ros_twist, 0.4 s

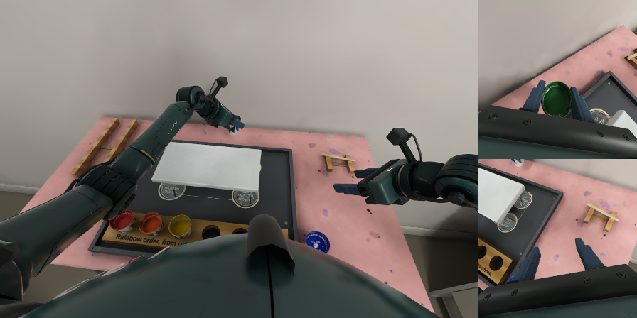R 414 -229 138, 49 37 -79, 62 -78 2, 65. L 667 76 88, 47 -52 -71, -74 -67 0, 44. Base. Head 6 50. Camera 106 8 555, 64 7 -77, 11 -99 0

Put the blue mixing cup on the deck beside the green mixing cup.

right_twist: {linear: {x: -0.153, y: 0.079, z: -0.067}, angular: {x: -0.07, y: 0.07, z: 1.08}}
right_gripper: {position: 0.065}
left_twist: {linear: {x: -0.189, y: 0.005, z: 0.101}, angular: {x: 0.00, y: 0.01, z: -0.30}}
left_gripper: {position: 0.043}
cmd_vel: {linear: {x: 0.000, y: 0.000}, angular: {z: 0.000}}
head: {pan: 0.00, tilt: 0.00}
